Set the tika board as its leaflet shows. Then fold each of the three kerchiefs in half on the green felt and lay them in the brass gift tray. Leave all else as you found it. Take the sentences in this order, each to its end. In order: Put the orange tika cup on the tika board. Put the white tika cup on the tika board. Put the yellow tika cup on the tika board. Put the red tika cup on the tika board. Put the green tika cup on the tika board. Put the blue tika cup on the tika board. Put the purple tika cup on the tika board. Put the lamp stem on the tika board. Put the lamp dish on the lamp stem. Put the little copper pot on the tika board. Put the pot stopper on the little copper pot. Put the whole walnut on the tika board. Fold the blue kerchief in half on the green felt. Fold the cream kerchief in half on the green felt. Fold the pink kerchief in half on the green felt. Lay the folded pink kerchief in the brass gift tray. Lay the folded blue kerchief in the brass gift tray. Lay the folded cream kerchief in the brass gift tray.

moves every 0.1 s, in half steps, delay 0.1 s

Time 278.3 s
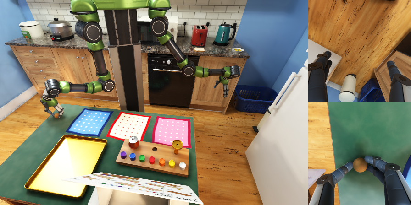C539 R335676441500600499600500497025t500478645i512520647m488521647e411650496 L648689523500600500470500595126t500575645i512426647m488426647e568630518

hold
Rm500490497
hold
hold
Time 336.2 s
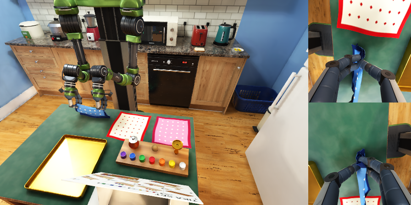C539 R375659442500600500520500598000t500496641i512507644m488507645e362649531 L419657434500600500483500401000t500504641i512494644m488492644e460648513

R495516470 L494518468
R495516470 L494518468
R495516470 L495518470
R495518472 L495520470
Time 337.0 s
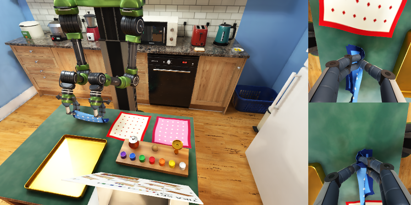C539 R373665432500600500520500598000t500496641i512507644m488507645e363648526 L417664424500600500483500401000t500504641i512494644m488492644e458647508

R495518472 L495520470
R495520472 L495520470
R495520472 L495520470
R495520472 L497522472
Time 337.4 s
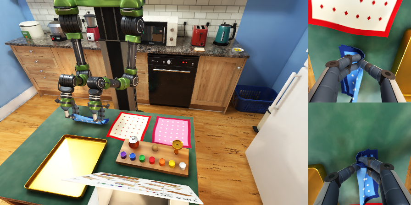C539 R372668428500600500520500598000t500496641i512507644m488507645e363647523 L416667419500600500483500401000t500504641i512494644m488492644e457647505

R495520472 L497524472
R495520472 L495524472
R496520474 L495522472
R496520474 L495522472
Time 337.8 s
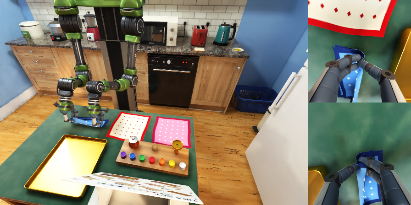C539 R371672423500600500520500598000t500496641i512507644m488507645e363646520 L416671414500600500483500401000t500504641i512494644m488492644e456646503

R496518476 L496522476
R496516478 L496518478
R497512484 L497514484
R498506488 L498510488
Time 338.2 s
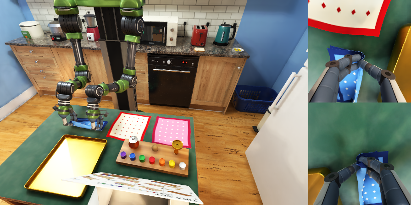C539 R370675419500600500520500598000t500496641i512507644m488507645e363645518 L415675409500600500483500401000t500504641i512494644m488492644e455645500

R499504494
hold
hold
hold
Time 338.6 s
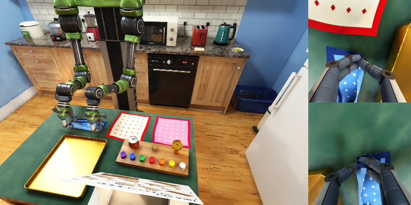C539 R370676417500600500520500598000t500496641i512507644m488507645e363645517 L414676408500600500483500401000t500504641i512494644m488492644e454645499

hold
Rt500512494i500490495m500489495 L500500500t500490495i500509496m500511496
R500498500t500498501i500501500m500500499 Lt500502501i500499500m500501500
R500498498t500489504i500507502m500507502 L500500498t500511504i500492502m500494502
R501498496t500487504i500509502m500509502 L501500496t500514505i500489503m500491503
R501500494t500486503i500511502m500511502 L501498494t500516504i500488502m500489502
R499500494t500493501i500506501m500506501 L499498494t500508502i500493501m500493501
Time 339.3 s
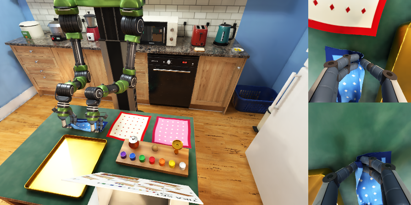C539 R370676416500600500520500598007t500488644i512512646m488512646e363645516 L414676407500600500483500401007t500512644i512488646m488488646e454645499

R499498492t500494500i500506500m500506500 L499496492t500505500i500494500m500494500
R499496492i500504500m500504500 L499496492t500503500m500496500
R499494492t500495500i500506500m500506500 L499494492t500504500i500495500m500495500
R499490492 L499492492m500496500
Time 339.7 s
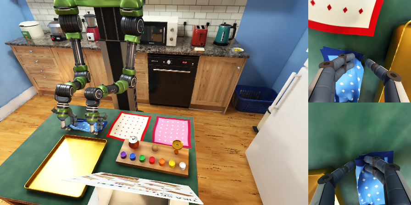C539 R370676415500600500520500598022t500480645i512519646m488519646e363645515 L414676406500600500483500401023t500521646i512481647m488481647e454644498

R499486492t500495500i500505500m500505500 L499488492t500504500i500495500m500495500
R499482492t500496500i500504500m500504500 L499482494
R499478496t500496500i500504500m500504500 L499478496t500504500i500496500m500496500
R500474498t500496500i500504500m500504500 L500474498t500503500i500497500m500497500
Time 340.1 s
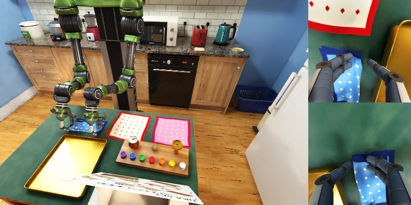C539 R370675414500600500520500598034t500474645i512525647m488525647e363644513 L414675404500600500483500401034t500526646i512475647m488475647e453644496

R500470500t500496500i500504500m500504500 L500470500t500504500i500496500m500496500
R500468502t500496500i500504500m500504500 L500466502t500503500
R501468504t500497500i500504500m500504500 L501468504t500504500i500496500m500496500
R501470506t500496500i500504500m500504500 L499470506
